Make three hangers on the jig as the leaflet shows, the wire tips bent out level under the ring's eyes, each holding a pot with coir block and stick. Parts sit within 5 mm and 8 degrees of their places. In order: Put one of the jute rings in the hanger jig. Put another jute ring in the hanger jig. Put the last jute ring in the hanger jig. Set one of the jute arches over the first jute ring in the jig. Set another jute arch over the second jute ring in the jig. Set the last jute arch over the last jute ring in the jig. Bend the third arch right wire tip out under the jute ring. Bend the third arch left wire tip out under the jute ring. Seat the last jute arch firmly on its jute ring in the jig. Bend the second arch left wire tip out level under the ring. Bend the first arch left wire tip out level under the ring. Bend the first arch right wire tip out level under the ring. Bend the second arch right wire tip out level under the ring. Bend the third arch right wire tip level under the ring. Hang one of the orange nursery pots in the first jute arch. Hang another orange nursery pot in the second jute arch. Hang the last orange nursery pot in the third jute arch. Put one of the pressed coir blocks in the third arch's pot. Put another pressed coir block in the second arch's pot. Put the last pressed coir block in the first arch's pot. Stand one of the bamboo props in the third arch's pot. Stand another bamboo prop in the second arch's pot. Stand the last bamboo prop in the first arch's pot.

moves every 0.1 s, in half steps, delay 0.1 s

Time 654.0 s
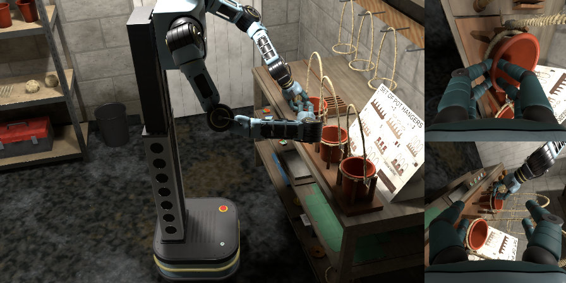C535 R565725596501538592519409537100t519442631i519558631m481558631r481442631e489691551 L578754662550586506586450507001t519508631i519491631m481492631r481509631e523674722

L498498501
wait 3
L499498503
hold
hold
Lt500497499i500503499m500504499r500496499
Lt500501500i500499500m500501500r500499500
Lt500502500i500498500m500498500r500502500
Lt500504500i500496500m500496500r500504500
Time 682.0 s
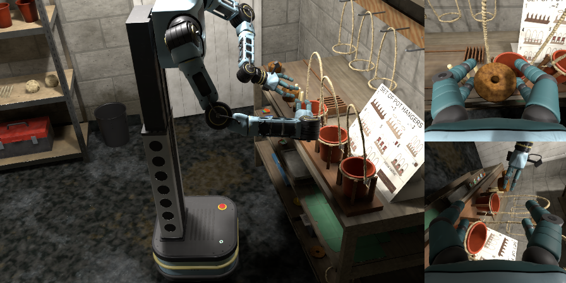C535 R564726599501538592519409537100t519442631i519558631m481558631r481442631e487691555 L567736674589544511513500401061t519539631i519462631m481458631r481542631e518675735

B501498500
B501497500
Lm500540490r500459490 B501495500
B502494500
Lr500458489 B502492500
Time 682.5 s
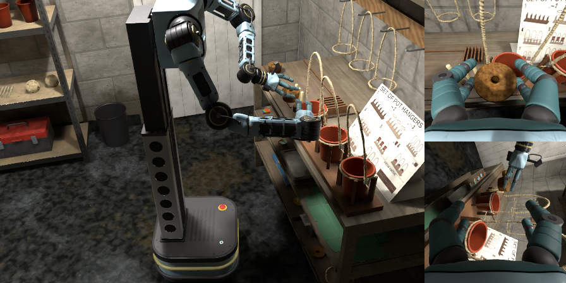C535 R564725598501538592519409537100t519442631i519558631m481558631r481442631e488691554 L568736672589544511513500401061t519539631i519462631m481458631r481542631e518675733

Lm500541489 B502492500
B502491499
Lr500457489 B503490499
Lm500542489 B503490500
B502491500
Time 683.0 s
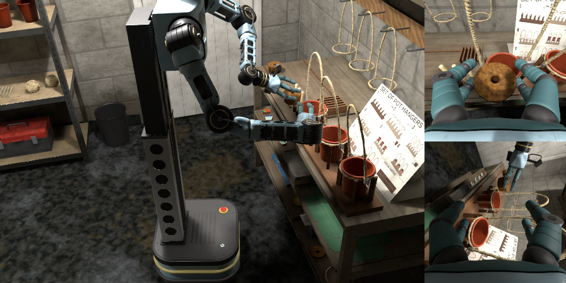C535 R565725593502538592519409537100t519442631i519558631m481558631r481442631e489691549 L569736667589544511513500401061t519539631i519462631m481458631r481542631e519675729

B502491500
Lm500543489 B502491500
B502492500
B502493500
B502494500
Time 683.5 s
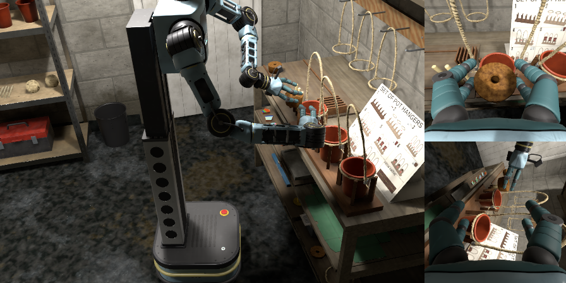C535 R566725588502538592519409537100t519442631i519558631m481558631r481442631e490691544 L570736662589544511513500401061t519539631i519462631m481458631r481542631e520675724

B501496500
B501497500
hold
hold
B500499500
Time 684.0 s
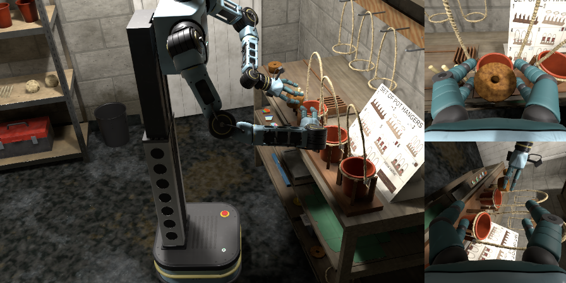C535 R567725586502538592519409537100t519442631i519558631m481558631r481442631e490691541 L570736660589544511513500401061t519539631i519462631m481458631r481542631e521675721

B501496500
B501495500
B501494500
B502492499
B503491499
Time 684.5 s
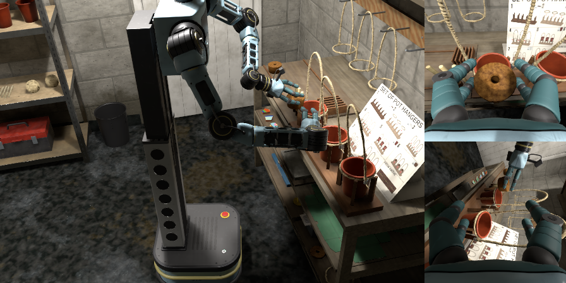C535 R567725584502538592519409537100t519442631i519558631m481558631r481442631e490691540 L571736658589544511512500401061t519539631i519462631m481458631r481542631e521675719

B503491500
B502491500
B502490500
B502490500
B502491500
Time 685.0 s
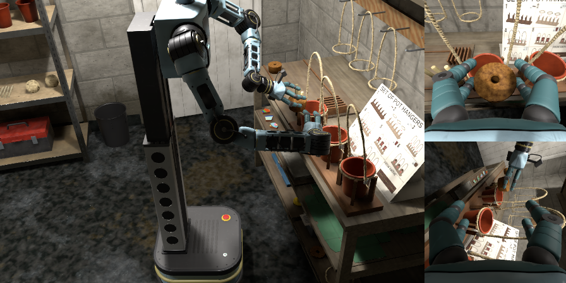C535 R568725578502538592519409537100t519442631i519558631m481558631r481442631e492691533 L572736652589544511512500401061t519539631i519462631m481458631r481542631e522675713

B502492500
B503492500
B502493500
B501494500
B501496500
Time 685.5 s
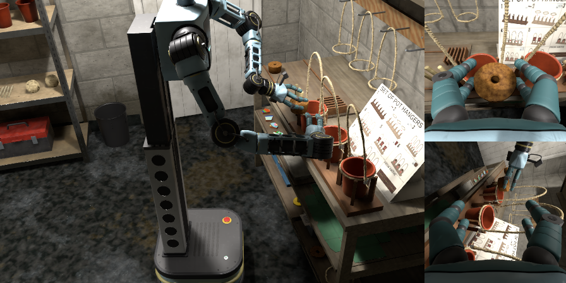C535 R569726574502538592519409537100t519442631i519558631m481558631r481442631e492691530 L573736648589544511512500401061t519539631i519462631m481458631r481542631e523675709

B501497500
hold
hold
B501498500
B501496500
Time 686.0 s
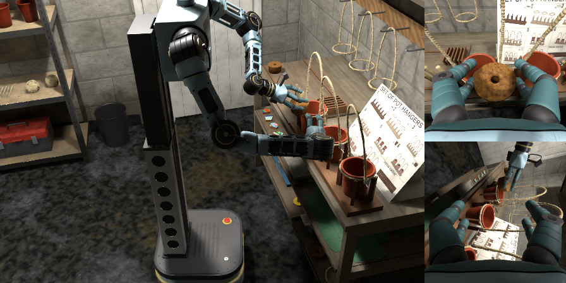C535 R569725573502538592519409537100t519442631i519558631m481558631r481442631e493691528 L573736647589544511512500401061t519539631i519462631m481458631r481542631e524675708

B501495500
B502494499
B502492499
B502491500
B502491500
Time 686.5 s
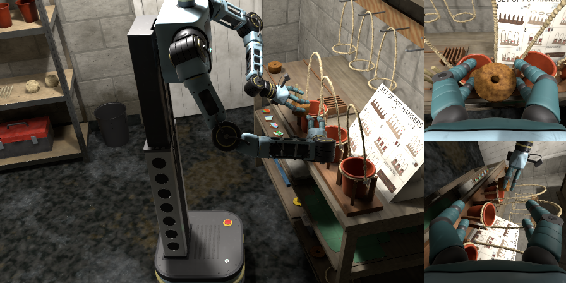C535 R570725569502538592519409537100t519442631i519558631m481558631r481442631e493691524 L574736643589544511512500401061t519539631i519462631m481458631r481542631e524675704

B503491500
B503491500
B502490500
B502490500
B502491500
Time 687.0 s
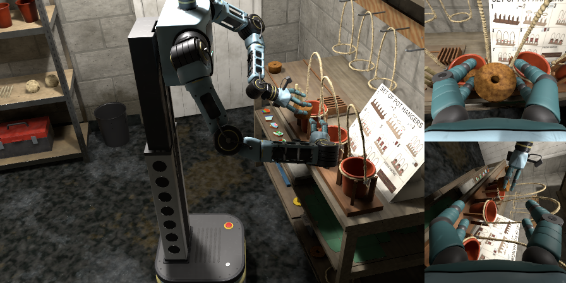C535 R571726564502538592519409537100t519442631i519558631m481558631r481442631e494691520 L575736638589544511512500401061t519539631i519462631m481458631r481542631e525675700

B502493500
B502494500
B502495500
B501496500
B500497500
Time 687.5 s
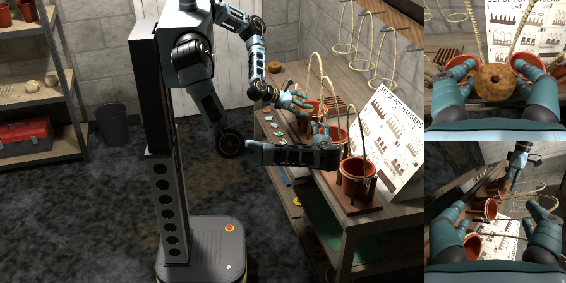C535 R572726560502538592519409537100t519442631i519558631m481558631r481442631e495691516 L576736634589544511512500401061t519539631i519462631m481458631r481542631e526675696

hold
B500499500
B501498500
B501496500
B502495499
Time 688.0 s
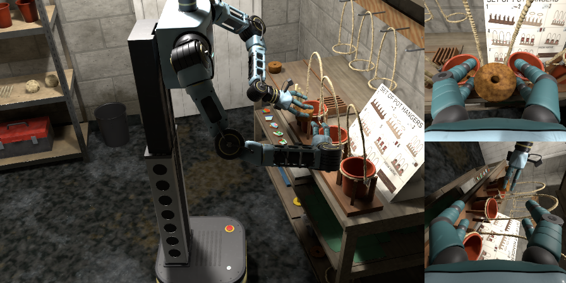C535 R572725559502538592519409537100t519442631i519558631m481558631r481442631e495691514 L576736633589544511512500401061t519539631i519462631m481458631r481542631e526675694

B502494499
B502492500
B502491500
B502491500
B502491500
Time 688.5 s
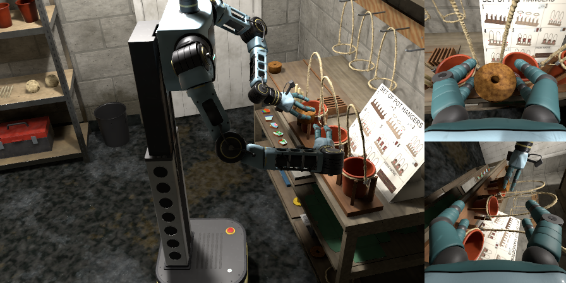C535 R573725555502538592519409537100t519442631i519558631m481558631r481442631e496691511 L577736629589544511512500401061t519539631i519462631m481458631r481542631e527675691

B503490500
B503490500
B502491500
B502492500
B502492500
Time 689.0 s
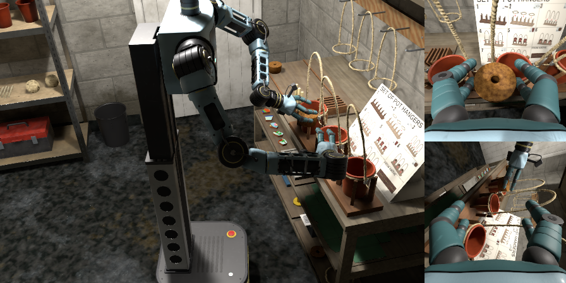C535 R574726549502538592519409537100t519442631i519558631m481558631r481442631e497691505 L578736623589544511512500401061t519539631i519462631m481458631r481542631e529675684

B502493500
B501495500
B501496500
hold
hold
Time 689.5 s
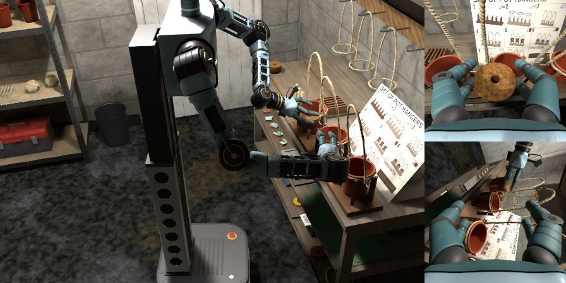C535 R574726546502538592519409537100t519442631i519558631m481558631r481442631e498691502 L579736620589544511512500401061t519539631i519462631m481458631r481542631e529675682

B500499499
B501497499
B501496500
B501495500
B502493500
